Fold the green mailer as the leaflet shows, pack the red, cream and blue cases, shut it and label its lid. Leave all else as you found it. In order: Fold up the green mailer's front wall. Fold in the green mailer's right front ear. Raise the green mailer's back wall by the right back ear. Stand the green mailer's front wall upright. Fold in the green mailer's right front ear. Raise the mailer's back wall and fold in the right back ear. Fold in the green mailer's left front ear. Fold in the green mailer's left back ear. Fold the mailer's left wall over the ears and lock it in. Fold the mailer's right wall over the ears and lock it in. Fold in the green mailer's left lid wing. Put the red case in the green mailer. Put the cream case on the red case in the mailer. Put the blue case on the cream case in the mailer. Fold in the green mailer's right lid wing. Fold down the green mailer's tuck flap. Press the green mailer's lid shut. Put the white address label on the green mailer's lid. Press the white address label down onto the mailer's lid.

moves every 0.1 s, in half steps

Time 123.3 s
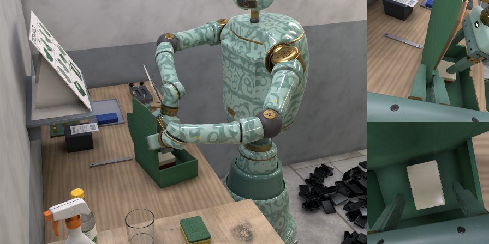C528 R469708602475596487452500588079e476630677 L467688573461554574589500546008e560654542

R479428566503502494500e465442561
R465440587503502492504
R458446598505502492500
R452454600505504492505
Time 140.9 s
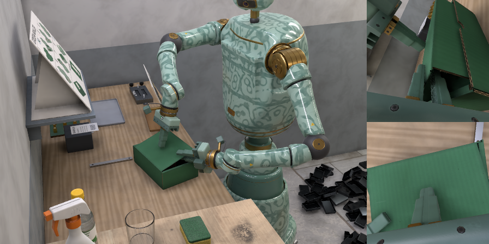C528 R470706596478596486446500584000e480628672 L487707584414515548525596513012e606686560

hold
L500496502498500500500
L502496502483506489500
L506496500466512479504
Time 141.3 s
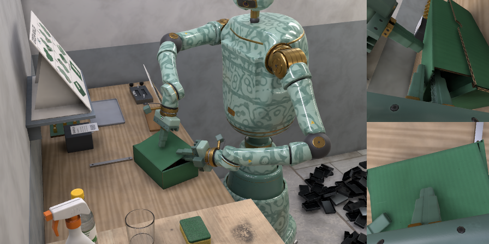C528 R470706596478596486446500584000e480628672 L488706584416524549530595504012e605683556

L510498495458514475500
L513496493458514475507
L515494489462514477500
L517490483466512481505
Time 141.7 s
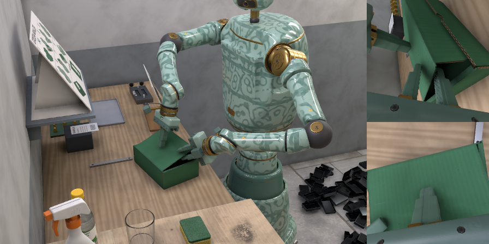C528 R470706596478596486446500584000e480628672 L490706583426549546543587476023e599664541

L518482470477508488500
L519470462487504493500
L522464456492504495500
L522464456496500494500
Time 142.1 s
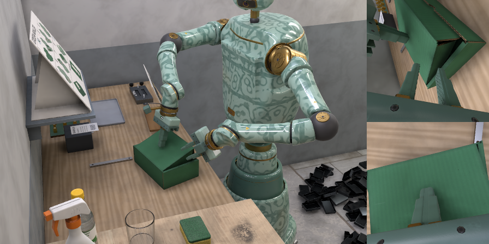C528 R470706596478596486446500584000e480628672 L495700573433561542549579463028e601655538

R502502502 L517476464509486485500
R502504502 L512490477522470478500
R502506502 L509496483530462473500
R502506502 L509498483532462473500
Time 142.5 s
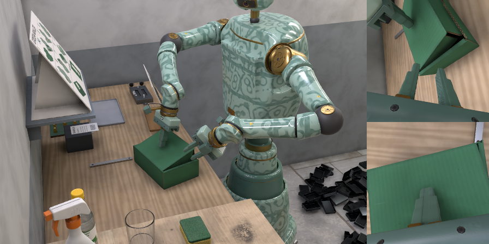C528 R470707596478596486446500584000e480628672 L498697568434565538567574489028e604649536

R502506502 L509498483530462473500
R502508502 L511496483530462473495
R500508502 L511496483530460471500
R500506502 L508496481530460471500
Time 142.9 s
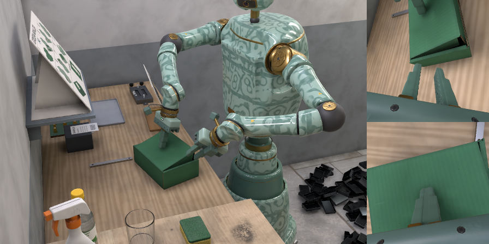C528 R471708597478596486446500584000e480629672 L500697565437570535578559521023e605646536

R500506500 L508496481532462473500
R500506500 L511498483532462473495
R500506502 L511498483530462473500
R500506502 L511496483530462473500
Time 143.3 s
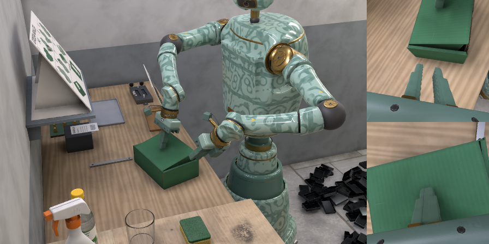C528 R471709597478596486446500584000e480629672 L502697560442574534575531559018e605644535

R500506502 L508496481530462471500
R500506502 L509496483530460471496
L509496483532460473500
R500506502 L511496483530460473500
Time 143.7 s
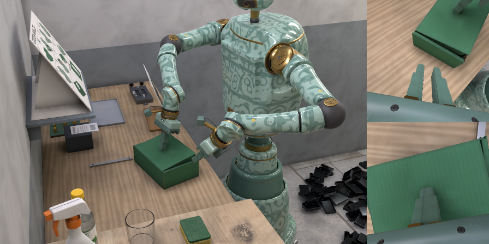C528 R471710597478596486446500584000e480630672 L504696556448577536557500582014e604643535

R500506502 L510494481528460474500
R500508502 L508490481524458476495
R500510502 L508486479518454478500
R500512502 L508480479512450481500
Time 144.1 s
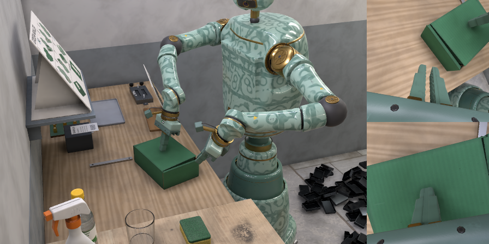C528 R471711597478596486445500584000e480631671 L506693552450581532525478594009e605641535

R500512502 L508476479509450483500
R500512500 L506476479509452485491
R500510500 L505484486505466488500
L501492492503482494500
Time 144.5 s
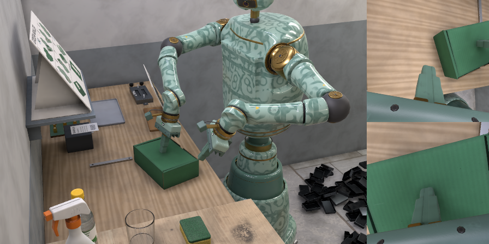C528 R471713597478596486445500584000e481632671 L507689548451585521494473596000e606637535

L500496498502492498500
hold
hold
L500500500
R500498502 L496500502498502500500
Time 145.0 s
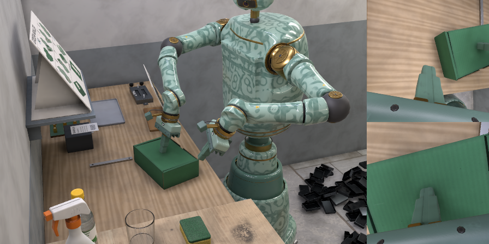C528 R471713597478596486445500584000e481632671 L507689548451585520492473596000e606637535

R501468510e493468507 L476502520489510507500
R501434518 L451502540479520512500
R505414532500500502500 L436502553473526516500
R506410546 L428502556469528519510
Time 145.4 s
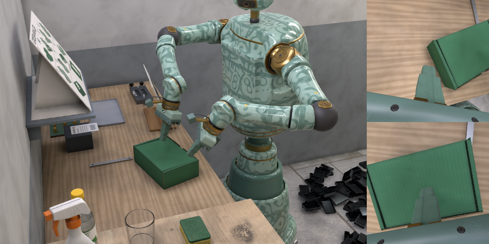C528 R472699602477596485446500584000e478622675 L496690556446583515509488599000e599644534

R507412560498500502500 L427502558467530519508
R508416574498500504500 L427502560467530519500
R509416582498500504500 L427502560467530519503
R511416581498500504500 L427502560467532519508
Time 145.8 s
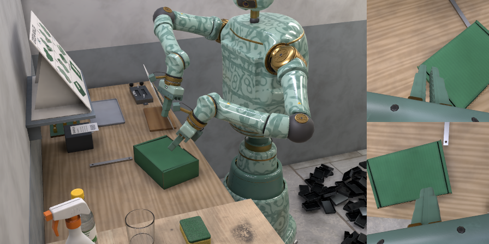C528 R473681617474595483445500584000e473605690 L480691569437577509531515594014e583656537

R511418581498500504500 L427504558467532519500
R509420580498500504500 L427504558467530519504
R508428570498502504500 L425504560467530519500
R507442558500502504500 L421504565468532521504
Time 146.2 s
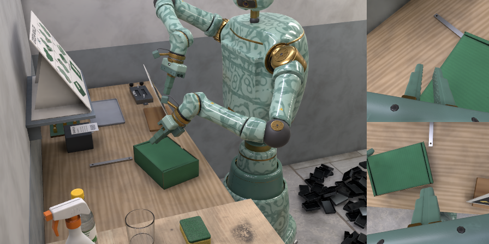C528 R475665633471594481446500584000e473592707 L463692582429570507548541577022e567664544

R503466534 L421504565466534521500
R501486514 L421504563464534521505
L419506563466534521500
L419506565466534521509
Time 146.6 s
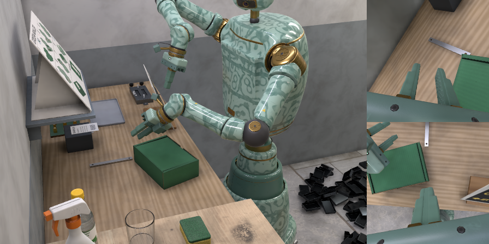C528 R475662636470594482446499584000e474589712 L445693596421560509556566550036e552669553

R500498500 L421504565466534521500e437494543
L427502558467532519500
L455502536479520512500
hold
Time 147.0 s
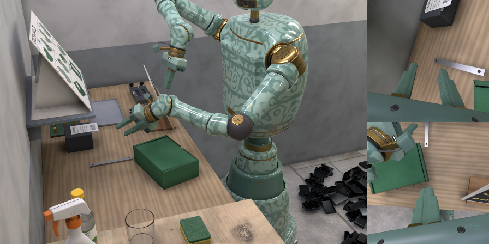C528 R475662636470594482446499584000e474588712 L432693606417554513555580525036e541667562

hold
hold
hold
L500500500
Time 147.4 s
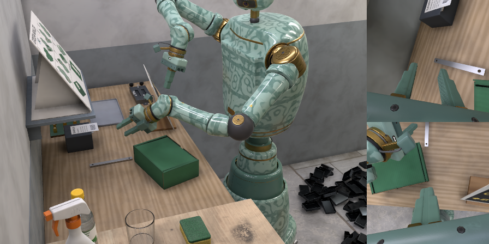C528 R475662636470594482446499584000e474589712 L433693606417554513555580525036e541667562

B500496496
B500485485
B500472471
L497498510498500500500 B499464463
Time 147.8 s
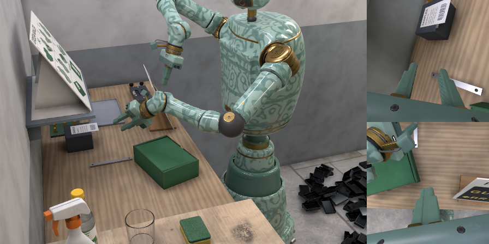C528 R470662649469594484451499587000e473588722 L426693621417553518556580522036e534667569

B499465464
B500475474
hold
hold
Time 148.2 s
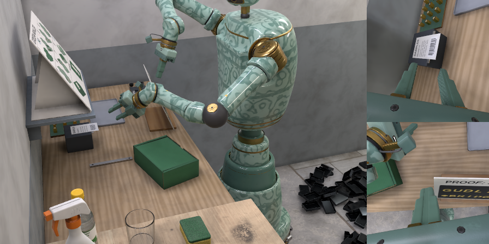C528 R466662665469594485457500590000e474589740 L420693640419554523558580518036e521667583

hold
hold
hold
hold
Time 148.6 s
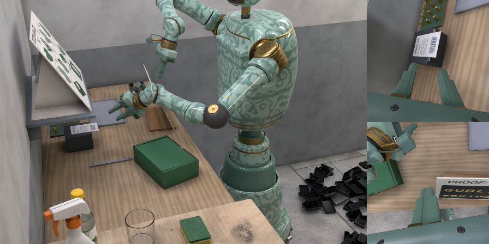C528 R466662664469594485457499590000e474589740 L420693639419553523557580518036e522667582

hold
hold
hold
L496504504500502502500
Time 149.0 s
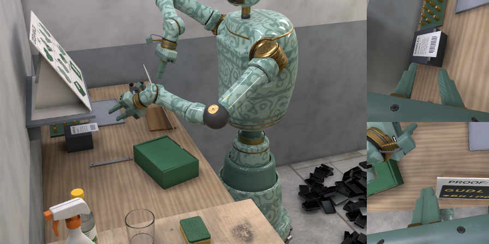C528 R466662664468594486457499590000e474589740 L420693639419553523557580518036e522667582

L481526514497506518500
L462552527497512534500
L455564536495516541500
L455562536495514539500
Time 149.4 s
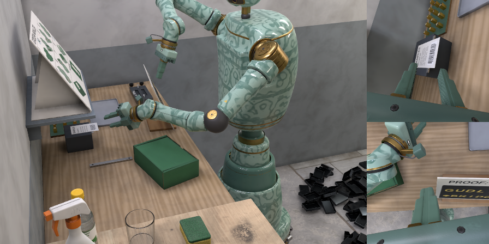C528 R466662664468594486457499590000e474589740 L413702644412537529542590513036e523675590

L456550532496510530500
L458538528497508518500
L456524524
L455514520498500502493
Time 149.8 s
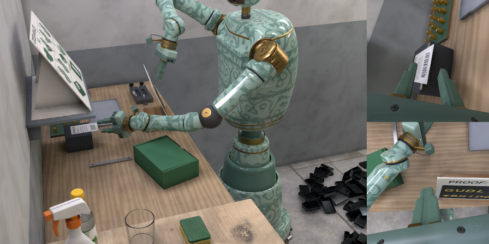C528 R466662664468594486457499590000e474588740 L401711650409524533528596509036e518680607

L461510517
L469508513500500500500
L483504507
L496500502500500500471
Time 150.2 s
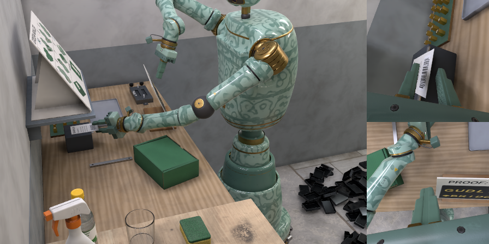C528 R466662664468594486457499590000e474588740 L396713652409524533528596509014e512675618

L502494500
L502496500
L502508500
hold
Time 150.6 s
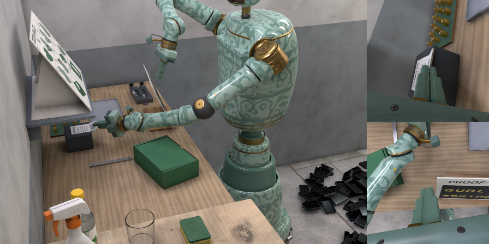C528 R466662664468594486457499590000e474589739 L396711652408522534526596508000e512675617

hold
L504490498
L508470495
L519440492
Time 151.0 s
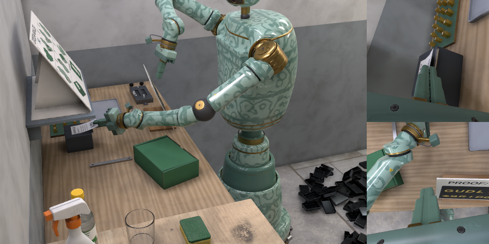C528 R466662664469594486457499590000e474589740 L396707652409523533528596509000e513675613

R504498498 L533428487500498500500
R499502488498496500500 L552432478
R496508476496492500500 L567444466498496502500
R495512462494488500500 L586468451498492504500
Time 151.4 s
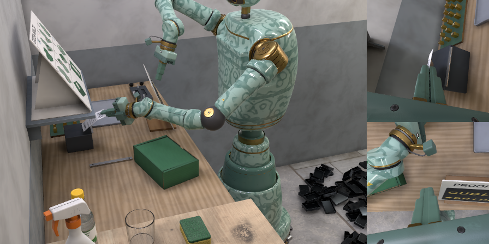C528 R465664660469593483453501588000e473590738 L409694646408523530527596508000e520675594

R494512452492486503500 L598486442498490506500
R494514450492486503500 L601496440499490508500
R494516448490484501500 L601498438497490508500
R492516449490484501500 L601500438497490506500
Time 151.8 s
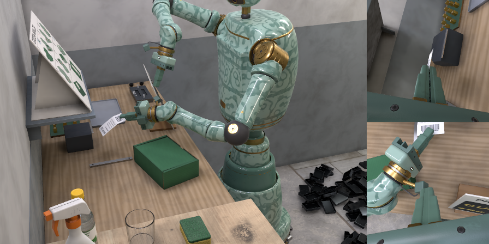C528 R464667651470592475444505583000e470596733 L428693635405520524523597509000e540684581

R492514449490484501500 L601500438498490506500
R492514449490484503500 L603498437498488506500
R492516449490484503500 L603498439497488506500
R492514449490484501500 L601500440497488508500
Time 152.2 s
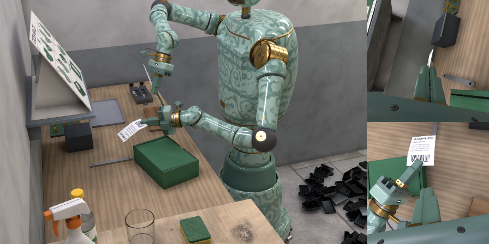C528 R461671638474590464434510574000e468604728 L453693620403516515518598509000e564686573

R492514449492484501500 L601500438497488508500
R492516449492484503500 L603500437497488506500
R494520446490482503500 L600500442497490506500
R495536440488482503500 L579502455497492506500
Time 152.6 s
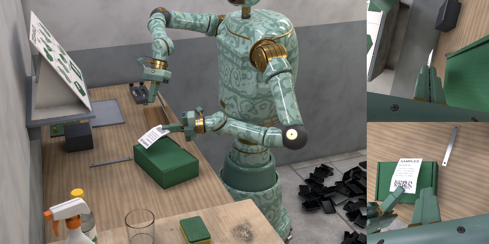C528 R460674628477587457426513566000e467612722 L472693609401513508514599508000e589682569

R495552436486482505500 L556504471498494504500
R495564438487484507500 L531506487
R497566440487484509500 L514508499
R501568442487484509500 L508508503
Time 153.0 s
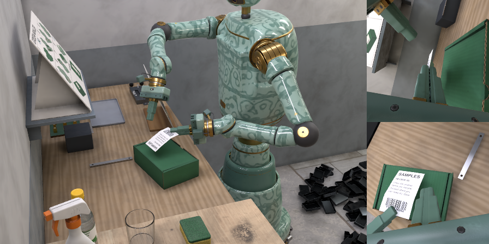C528 R459689612480581445416515553000e467627714 L480694606401511506512599508000e599680571

R502564446489486507500 L508508503
R501540468492492505500
R501512490
hold
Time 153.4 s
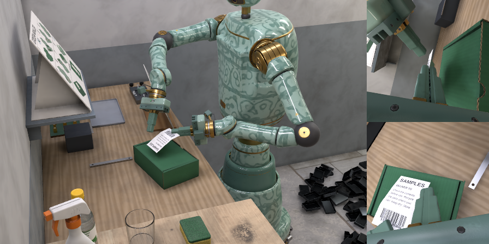C528 R459696606481578441413515548000e470635709 L481695606401511505512599508000e601680572

hold
hold
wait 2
L502498502
hold
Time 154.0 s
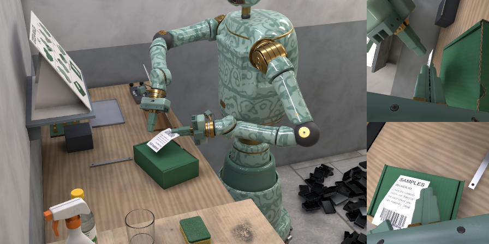C528 R459696607481578441413515548000e470635709 L481695606401511505512599508000e601680572

R500500500
hold
hold
R505506486 L500518504
R508514471 L499538508
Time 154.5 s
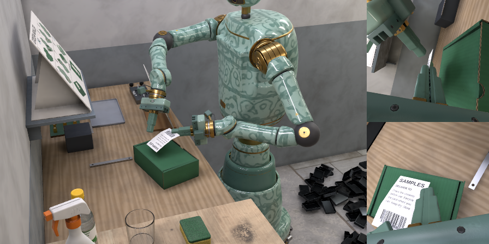C528 R459697605481578441413515548000e470636708 L481697607401511506512599508000e601681573

R511518465 L499546508
R511516465 L500544506
R512516471 L502534504
R512520479 L502520502
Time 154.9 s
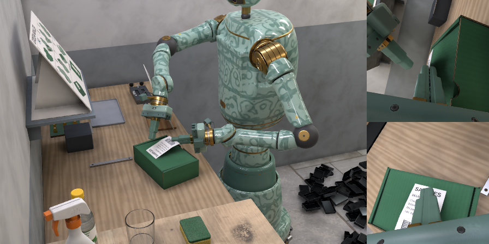C528 R462701598481578441413515548000e475640700 L481706608401511505511599508000e603687581

R510522481 L500514500
R509524483e516510479 L500514500
R507530489
R504534496
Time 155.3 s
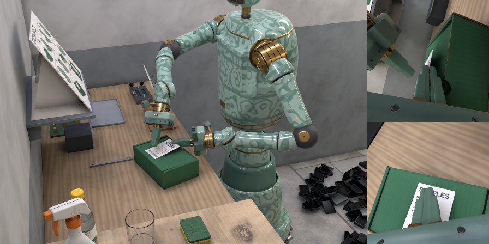C528 R464706594481578441413515548000e478643696 L481708608401511505512599508000e603689584

R500536500
R500528500
R502514500
hold
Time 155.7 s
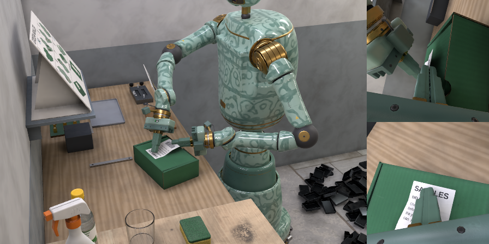C528 R464712594481578441413514548000e480647695 L481708608401511505512599508000e603689584

hold
R500504500
R500506500 L500500502500500500512
hold
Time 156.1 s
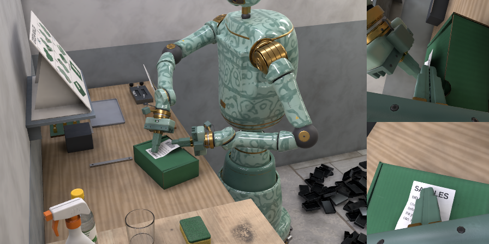C528 R464712594480578441413514547000e480647695 L481708608401511505512599508002e603689584

hold
hold
L504500500
L528500498
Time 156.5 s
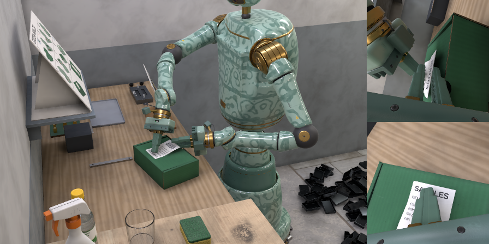C528 R464712594480578440413515547000e480647695 L481708608401511505512599508012e603689584

L553496492e555478510
R504498504 L566486469503500494500e560446475
R506488505 L564474443509498485500e549414440
R508478505 L558464425512498481500
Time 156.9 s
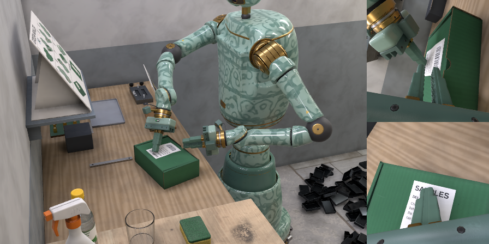C528 R464711595481578441413515548000e479646696 L494705601402516506517598511012e615678579

R515474509 L552458423512500481500
R530480520 L537466443511500485500
R538492529 L521478466507500491500
R532514523 L509488485
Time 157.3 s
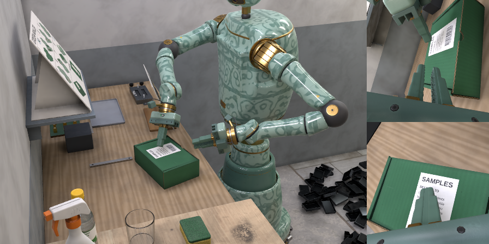C528 R470707599480578441413515548000e476643700 L502699589404527508528594519012e621658569

R517530511
R506530503
R502518502
R502494502e498490498
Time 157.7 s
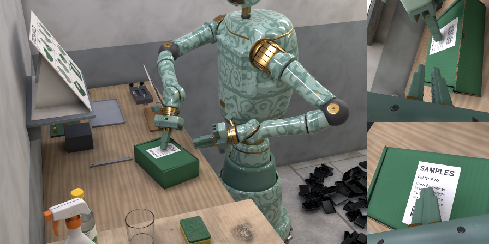C528 R472712600481578440413515548000e476646701 L502698589404527508528594519012e621658569

R504478504 L500500500500500498500
R519470512
R536476523
R540494527
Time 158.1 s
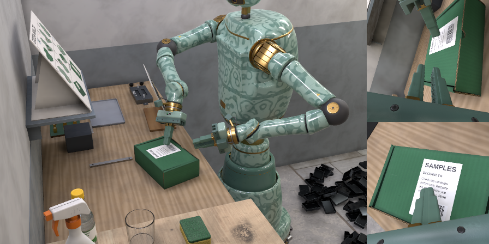C528 R476708603481578441413515548000e474642703 L502699589404528508529594519012e620657568

R534516521
R519532512
R508534505
R504522502
